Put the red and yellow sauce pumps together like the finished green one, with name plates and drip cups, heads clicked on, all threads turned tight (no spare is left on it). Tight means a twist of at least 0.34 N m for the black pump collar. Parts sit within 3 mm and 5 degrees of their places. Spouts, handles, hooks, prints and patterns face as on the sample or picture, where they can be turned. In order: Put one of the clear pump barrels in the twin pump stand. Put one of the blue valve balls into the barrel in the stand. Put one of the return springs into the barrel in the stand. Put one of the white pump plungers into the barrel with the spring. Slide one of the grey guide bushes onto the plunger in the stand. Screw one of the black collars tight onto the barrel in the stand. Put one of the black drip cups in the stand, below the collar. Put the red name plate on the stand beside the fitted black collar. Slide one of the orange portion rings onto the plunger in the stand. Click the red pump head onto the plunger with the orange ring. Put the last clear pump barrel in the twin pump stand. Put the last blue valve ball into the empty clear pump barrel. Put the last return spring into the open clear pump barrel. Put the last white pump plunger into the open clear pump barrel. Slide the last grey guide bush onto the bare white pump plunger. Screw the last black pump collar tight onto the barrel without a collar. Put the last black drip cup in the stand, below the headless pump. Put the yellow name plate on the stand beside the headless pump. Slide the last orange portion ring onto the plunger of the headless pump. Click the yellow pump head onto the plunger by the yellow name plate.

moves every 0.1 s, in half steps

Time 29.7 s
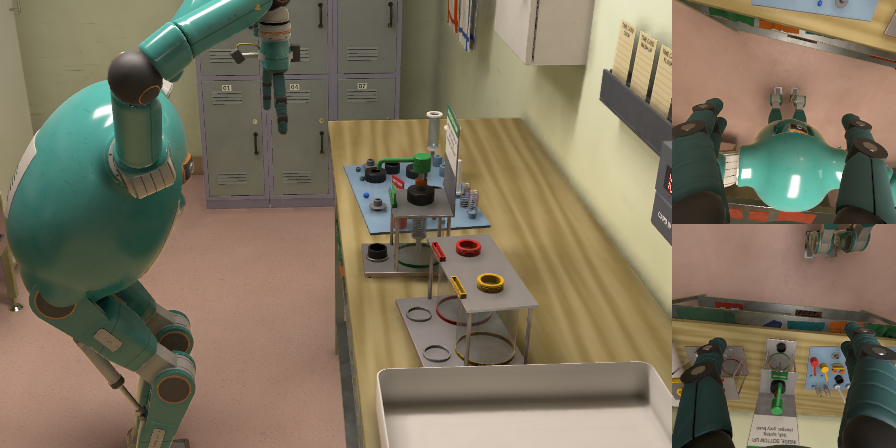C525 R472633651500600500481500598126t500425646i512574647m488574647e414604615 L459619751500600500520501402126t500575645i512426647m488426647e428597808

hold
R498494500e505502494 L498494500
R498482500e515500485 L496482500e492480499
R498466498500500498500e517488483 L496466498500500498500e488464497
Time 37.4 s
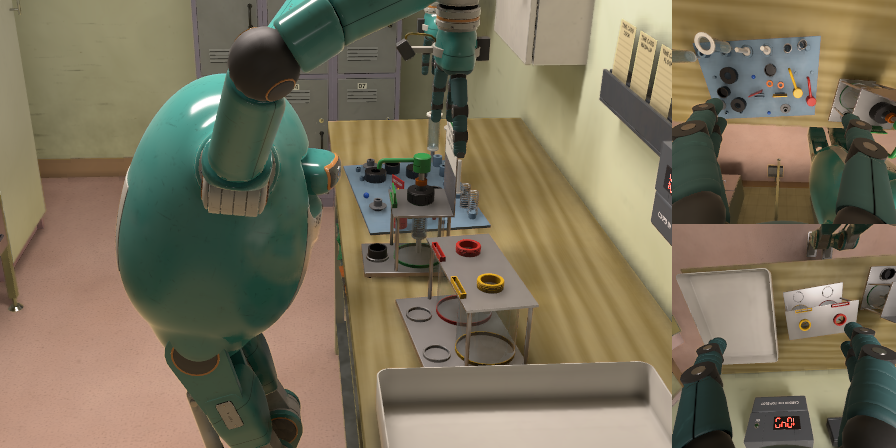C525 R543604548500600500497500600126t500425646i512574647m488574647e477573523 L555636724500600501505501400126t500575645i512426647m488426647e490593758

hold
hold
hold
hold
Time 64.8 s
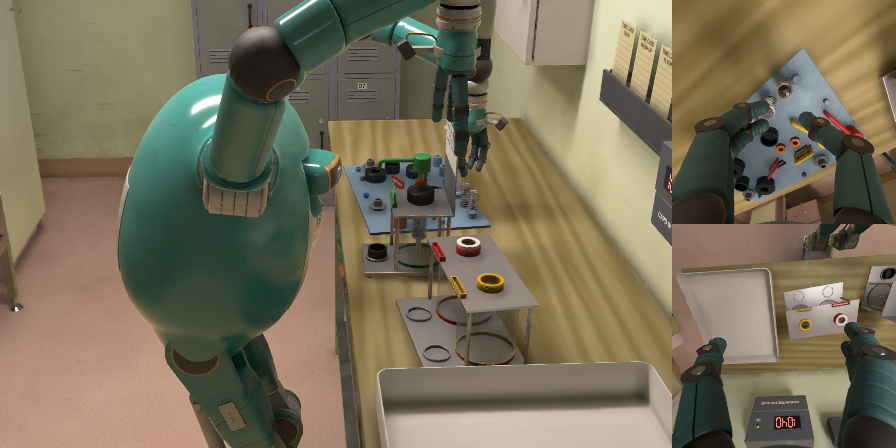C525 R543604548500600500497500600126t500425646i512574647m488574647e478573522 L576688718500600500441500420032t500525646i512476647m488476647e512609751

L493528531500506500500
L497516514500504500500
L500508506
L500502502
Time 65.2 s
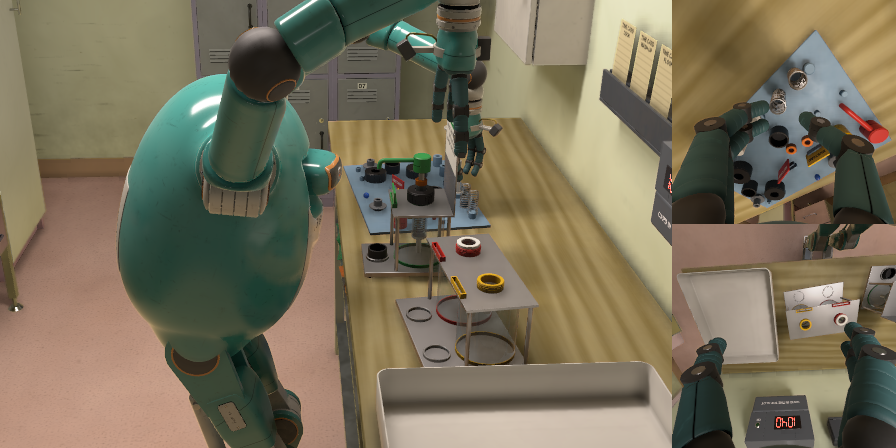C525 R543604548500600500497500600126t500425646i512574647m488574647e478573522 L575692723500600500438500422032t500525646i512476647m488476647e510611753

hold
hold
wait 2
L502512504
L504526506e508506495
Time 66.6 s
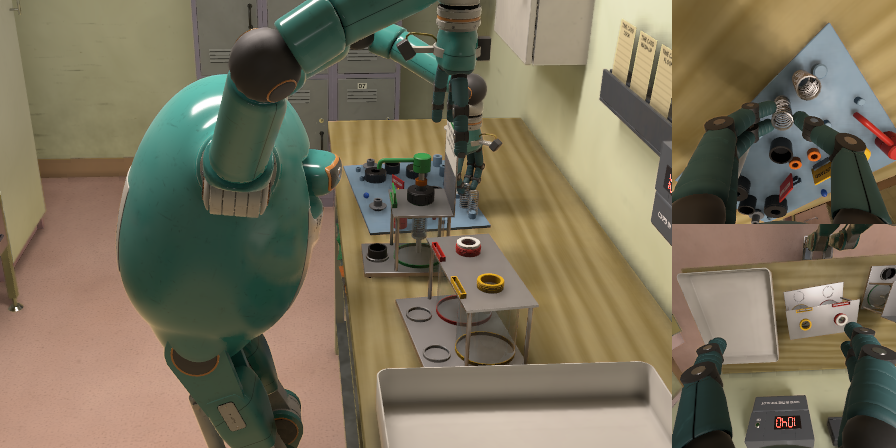C525 R543604548500600500497500600126t500425646i512574647m488574647e478573522 L576701724500600500438500422018t500518646i512484647m488482647e513614752

Lt500497499i500503499m500502499
Lt500494497i500505497m500504498
Lt500492497i500507497m500505498
Lt500494497i500505498m500504498
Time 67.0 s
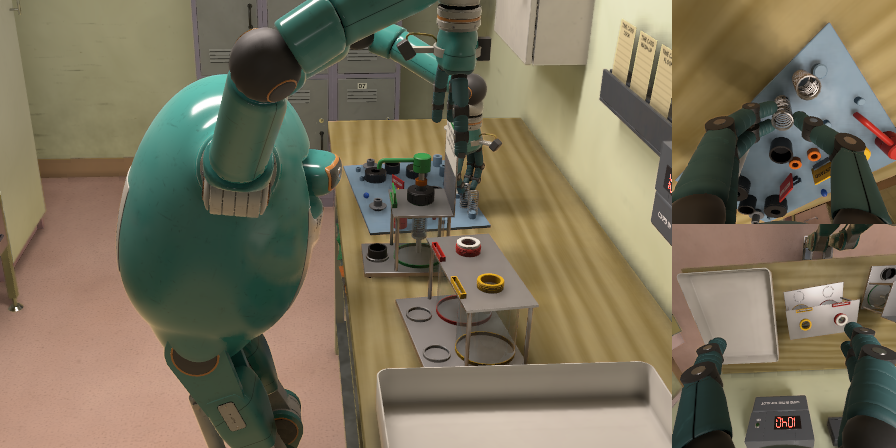C525 R543604548500600500497500600126t500425646i512574647m488574647e478573522 L576701724500600500438500422016t500517645i512485647m488483647e513614752

L500496500t500493498i500505499m500505499
L500480500
L500458500i500506498
L496428496500498500500m500505498
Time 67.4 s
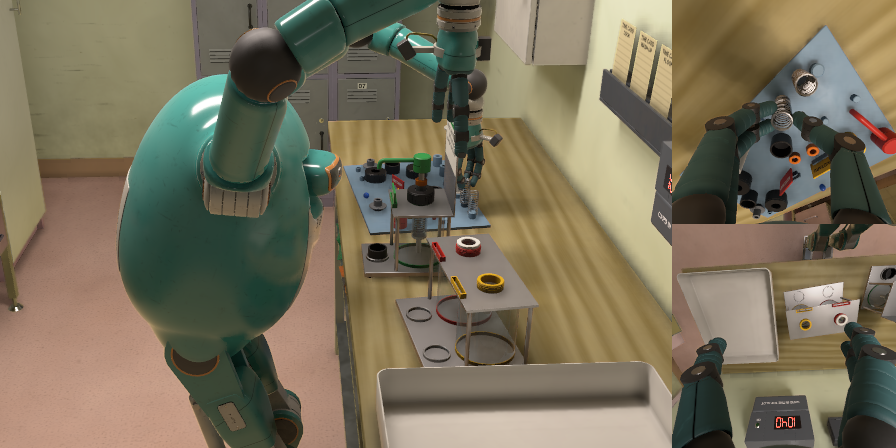C525 R543604548500600500497500600126t500425646i512574647m488574647e478573522 L576698724500600500438500422016t500517645i512485647m488483647e512613753

L489404493500494500500m500506498
L479388484500490500500e472452504
L466386473500488500500t500493497e470450502
L453390460500490500500t500492497i500507498e468452503
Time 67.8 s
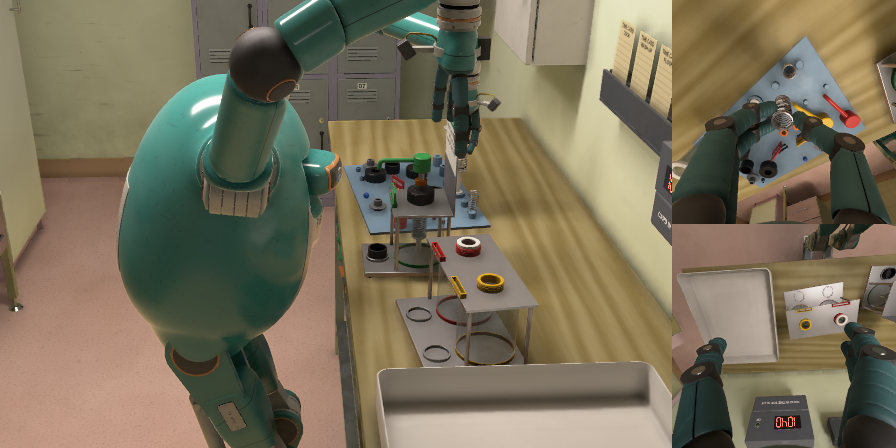C525 R543604548500600500497500600126t500425646i512574647m488574647e478573522 L571674720501600500443501418016t500517645i512485647m488484647e505603754

L444400448500490502500t500491497m500507498
L435412439500490502500
L432418429500490502500
L431430419498488502500
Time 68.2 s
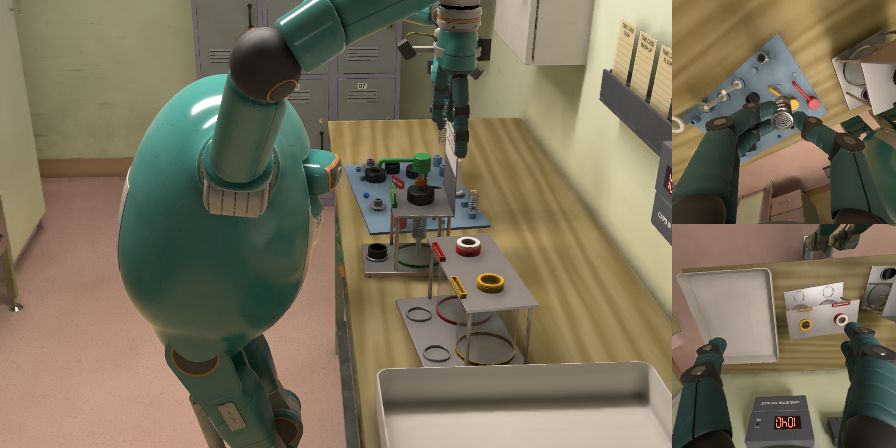C525 R543604548500600500497500600126t500425646i512574647m488574647e478573522 L558654707501600501449501414015t500517645i512485647m488484647e500595754

L434436411498488502500
L442444402500490502500e511460465
L449450394500490502500e522452452
L459458387500490502500e535454439
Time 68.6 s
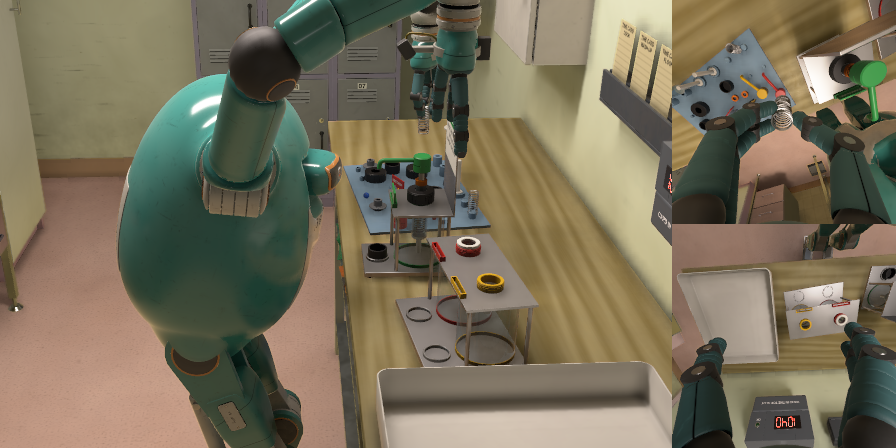C525 R543604548500600500497500600126t500425646i512574647m488574647e478573522 L545641686501600500457501410015t500517645i512485647m488484647e502586747

L468468382498490502500e542458428
L474472378498488500500e541456416
L478478377498488500500e541462410
L482488375498490500500e540468400
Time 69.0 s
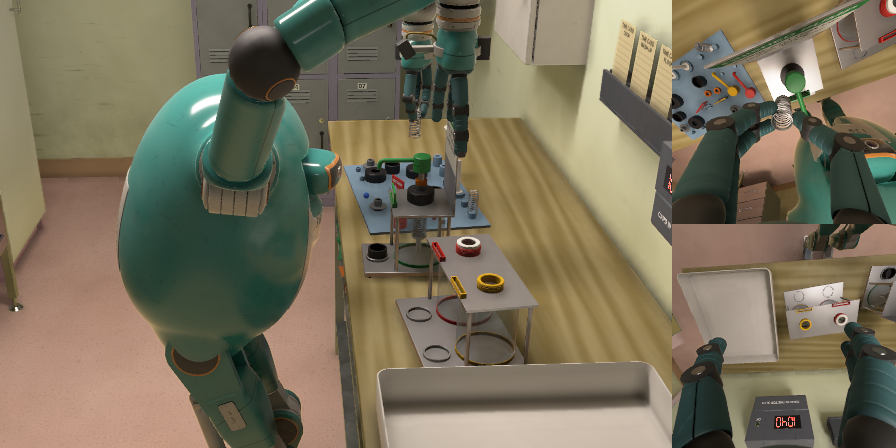C525 R543604548500600500497500600126t500425646i512574647m488574647e478573522 L539634660500600501465501406015t500517645i512485647m488484647e511577729

L488498375498490500500e537474393
L502510377500490500500e537484387
L518524380498490500500e537498385
L535542387498488500500
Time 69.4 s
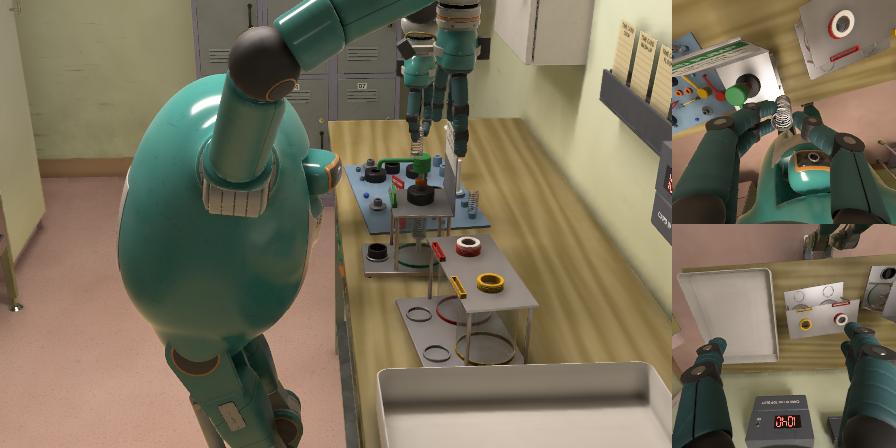C525 R543604548500600500497500600126t500425646i512574647m488574647e477573522 L539636633500600501472501404015t500517645i512485647m488484647e519573704

L550556396498488500500
L562558405498490500500
L565562412498490500500
L562562425500490498500
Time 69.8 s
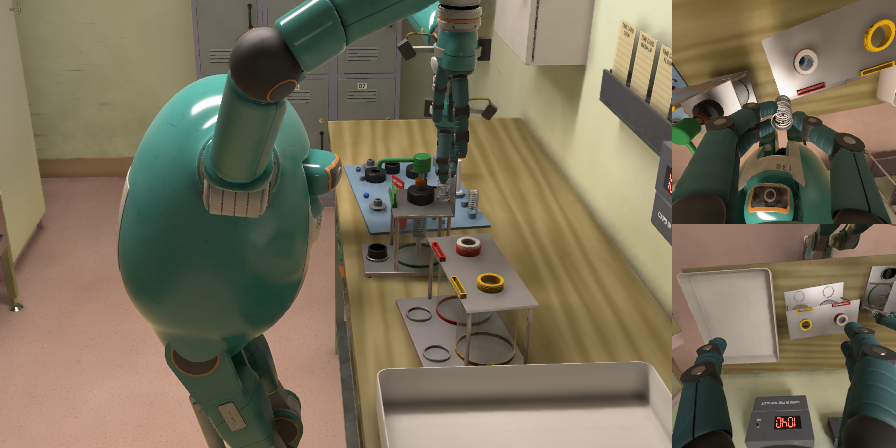C525 R543604548500600500497500600126t500425646i512574647m488574647e478573522 L551649611499600500480500402015t500517645i512485647m488484647e527583681

L553556439500492498500
L539540461498494498500
L526528478
L515516491
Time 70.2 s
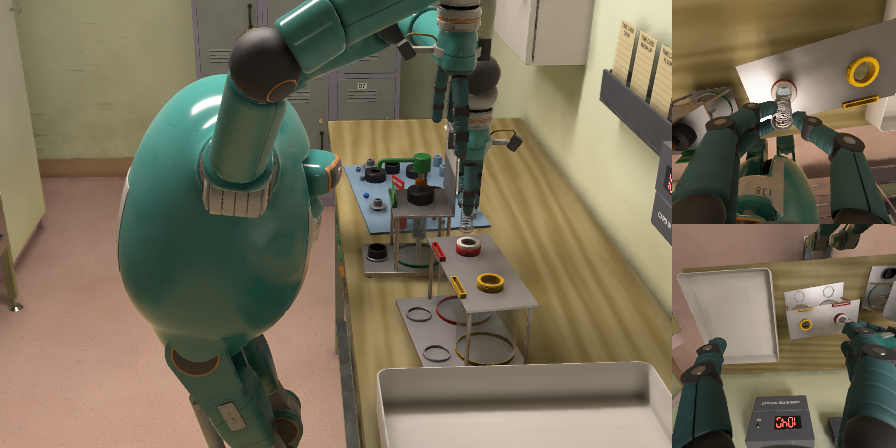C525 R543604548500600500497500600126t500425646i512574647m488574647e478573522 L560658601500600500485500401015t500517645i512485647m488484647e530592669

L508508495
hold
hold
hold
hold
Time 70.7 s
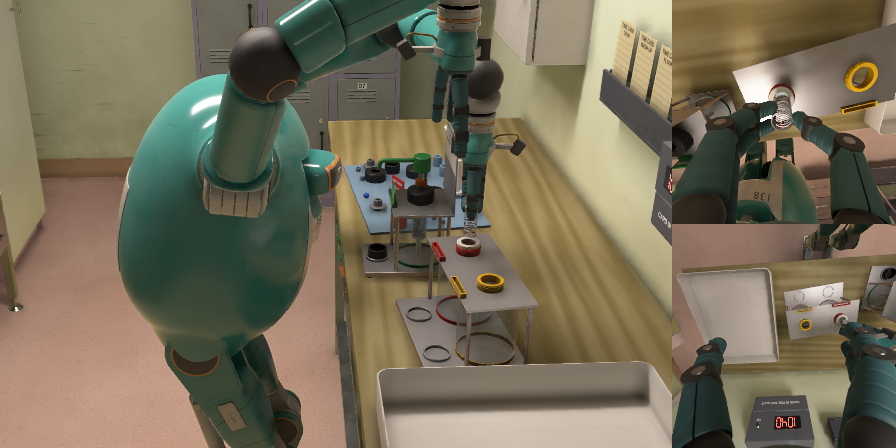C525 R543604548500600500497500600126t500425646i512574647m488574647e478573522 L561659601500600500485500401015t500517645i512485647m488484647e530593668

hold
L498510502502498498500
L498520504
L500520502502500498500
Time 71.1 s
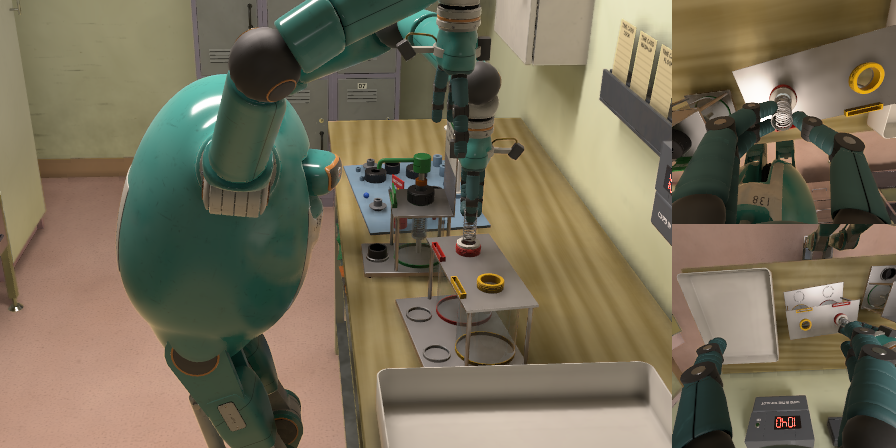C525 R543604548500600500497500600126t500425646i512574647m488574647e478573522 L561662601501600501485501401015t500517645i512485647m488484647e530593669

L500514500e498498494
L498512500
L500512500
hold
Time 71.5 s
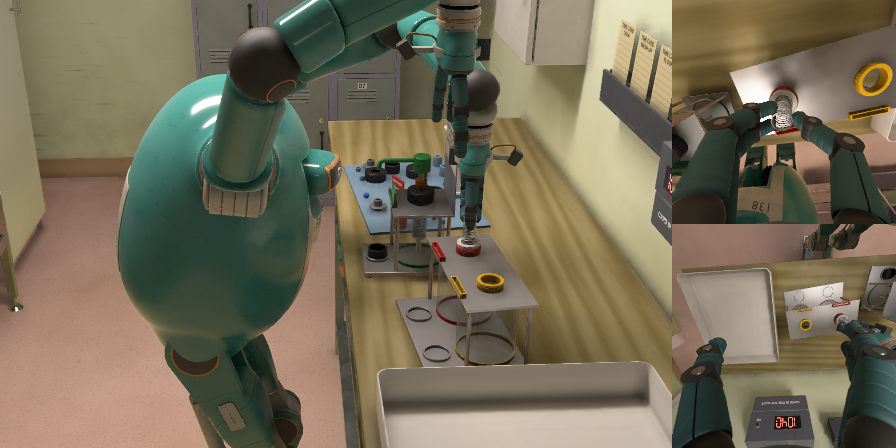C525 R543604548500600500497500600126t500425646i512574647m488574647e478573522 L561664601502600501485501401015t500517645i512485647m488484647e530593668

L500502500
hold
hold
hold
L500518500
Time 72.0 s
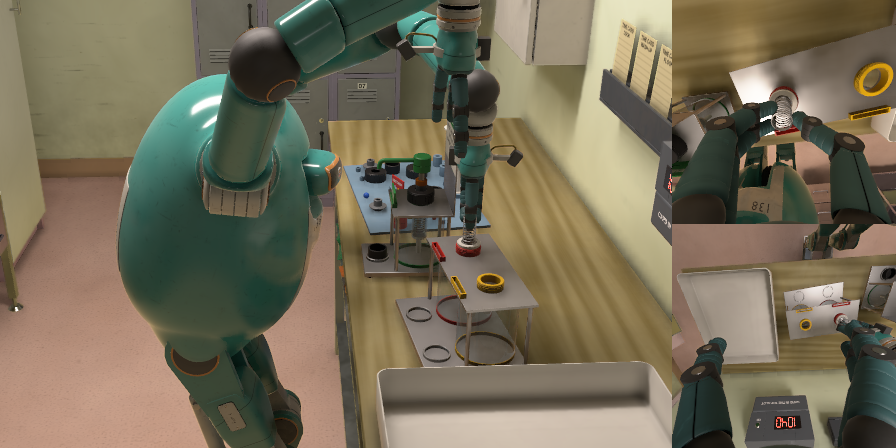C525 R543604548500600500497500600126t500425646i512574647m488574647e478573522 L560664601502600501485501401015t500517645i512485647m488484647e530593668

L500534498
L500536498
L500526500
L498516500
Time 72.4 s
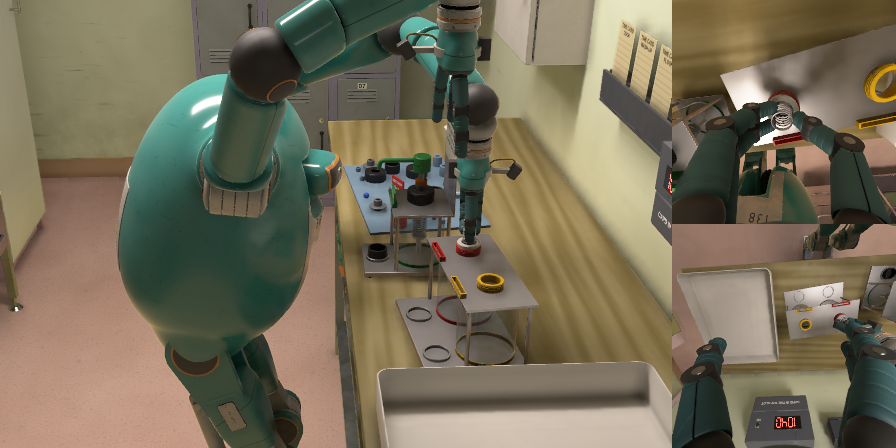C525 R543604548500600500497500600126t500425646i512574647m488574647e478573522 L561671601502600501485502401015t500517645i512485647m488484647e532596668

hold
L500500500
hold
Lt500494498i500506498m500505498
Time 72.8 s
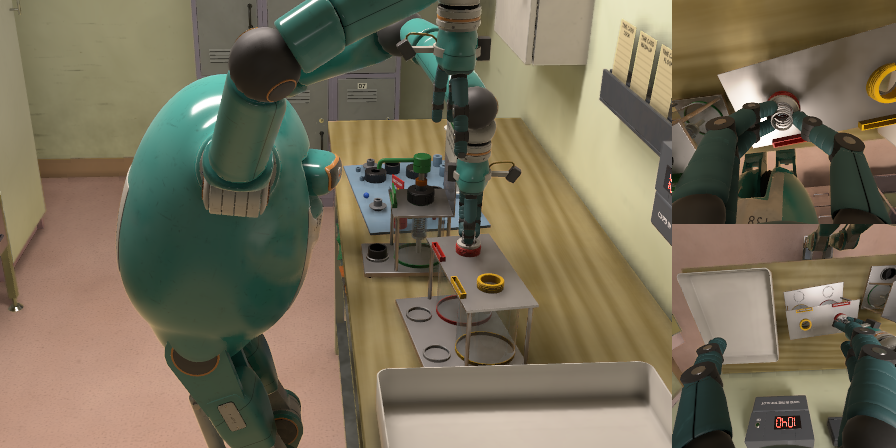C525 R543604548500600500497500600126t500425646i512574647m488574647e478573522 L560672601502600501485502401015t500517645i512485647m488484647e532597668

Lt500498499i500502499m500502499
Lt500501500i500499500m500499500
Lt500502500i500498500m500498500
Lt500503500i500496500m500496500
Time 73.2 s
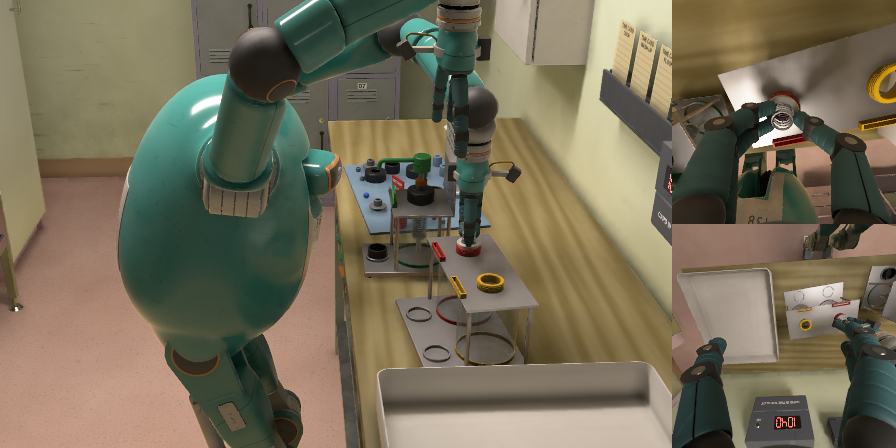C525 R543604548500600500497500600126t500425646i512574647m488574647e478573522 L560672601502600501485502401019t500519646i512483647m488482647e532597668

Lt500504500i500496500m500496500
Lt500506500i500493500m500494500
Lt500504500i500495500m500496500
Lm500498500
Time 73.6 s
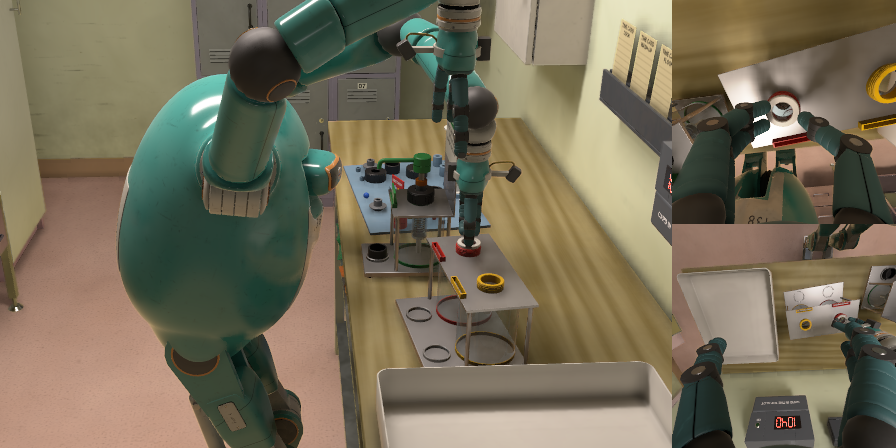C525 R543604548500600500497500600126t500425646i512574647m488574647e478573522 L560672601502600501485501401030t500524646i512477647m488477647e532597668

hold
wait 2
L502488504500498500500
L509474511500496500500t500495500i500505500m500505500
L523468532500492500500t500497499i500503499m500503499
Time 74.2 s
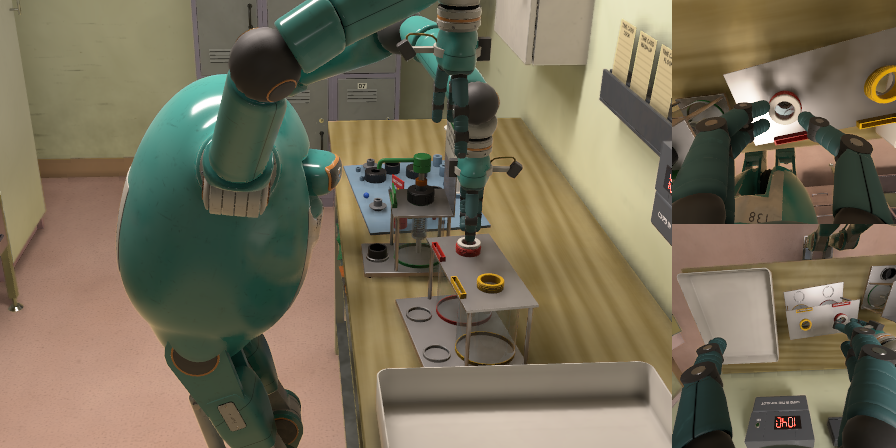C525 R543604548500600500497500600126t500425646i512574647m488574647e478573522 L561669602502600501486501401029t500524646i512477647m488477647e531595669

L535470555500486502500t500493498i500506498m500505498
L547470580500478502500t500498500i500502500m500501500
L554472600500474500500t500496499i500503499m500503499
L551476612500474500500t500501501i500499501m500499501
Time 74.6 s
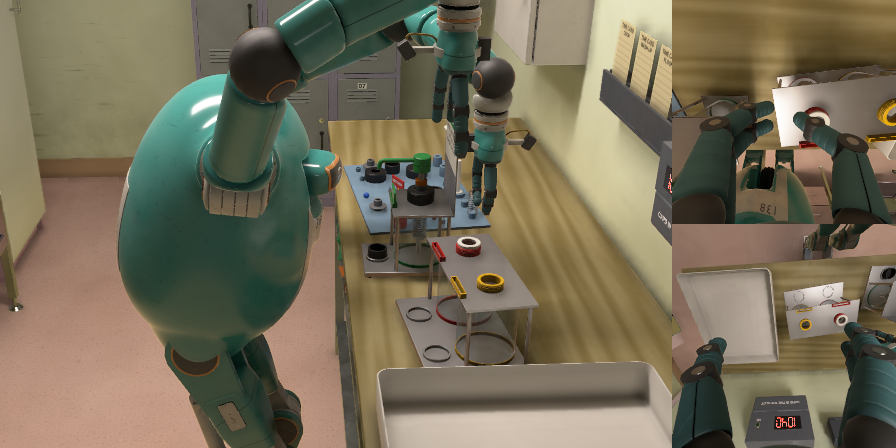C525 R543604548500600500497500600126t500425646i512574647m488574647e478573522 L571662618501600501501501400020t500519645i512482646m488481646e533592681

L546482619500474500500t500497499i500503499m500502499e497482583
L538490621500472500500t500501500i500500501m500499500
L528498622500472500500t500497499i500503499m500502499
L521506627500472502500t500502501i500499501m500500501
